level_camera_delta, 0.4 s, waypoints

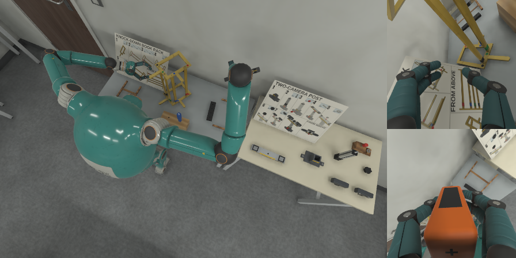R 178 700 485, 12 82 55, 32 49 -81, 35, tips 0 -26 145, 12 26 145, -12 26 146. L -290 1085 779, 90 44 5, -30 69 -65, 40, tips 0 29 145, 12 -28 146, -12 -28 146. Base. Camera 1295, 1 94 33, 100 -1 0

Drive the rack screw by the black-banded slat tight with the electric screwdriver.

R500499500500500500485t500533485i500471488m500473490 L518530475464516516501t500501500i500499500m500500500 B500500500
